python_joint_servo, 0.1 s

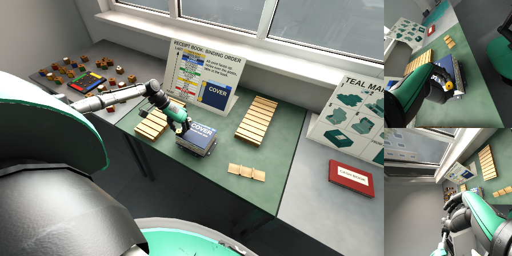R joints 59 74 -51 111 -27 49 -117, 424 -122 1338, -29 92 26, 70 38 -60, 19, tips 15 30 124, 24 64 125, 6 64 125, -10 40 66, -22 39 59. L joints 30 54 -45 67 104 -62 -87, 441 347 837, 0 1 -100, -26 96 1, 16, tips 15 -32 124, 24 -64 125, 5 -62 124, -10 -40 61, -21 -40 55. Torso joints 389. Base. Head 32 50. Camera 72 41 1443, 53 34 -78, 53 -85 -1
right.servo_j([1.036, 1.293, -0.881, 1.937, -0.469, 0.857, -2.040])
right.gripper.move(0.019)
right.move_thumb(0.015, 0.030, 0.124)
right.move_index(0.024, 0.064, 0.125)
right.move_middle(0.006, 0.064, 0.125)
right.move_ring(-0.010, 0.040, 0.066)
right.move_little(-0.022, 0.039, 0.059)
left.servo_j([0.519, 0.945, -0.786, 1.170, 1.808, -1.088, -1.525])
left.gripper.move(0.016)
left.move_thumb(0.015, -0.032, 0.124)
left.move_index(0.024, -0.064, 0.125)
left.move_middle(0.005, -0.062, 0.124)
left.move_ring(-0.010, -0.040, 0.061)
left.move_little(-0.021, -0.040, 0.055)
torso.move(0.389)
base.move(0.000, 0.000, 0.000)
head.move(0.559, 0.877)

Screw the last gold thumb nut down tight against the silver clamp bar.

right.servo_j([1.035, 1.295, -0.881, 1.937, -0.467, 0.857, -2.043])
right.move_little(-0.021, 0.039, 0.059)
left.servo_j([0.520, 0.949, -0.786, 1.179, 1.807, -1.087, -1.517])
left.gripper.move(0.001)
left.move_thumb(0.017, -0.052, 0.116)
left.move_index(0.022, -0.054, 0.122)
left.move_middle(0.005, -0.053, 0.120)
left.move_ring(-0.010, -0.041, 0.058)
left.move_little(-0.021, -0.041, 0.053)
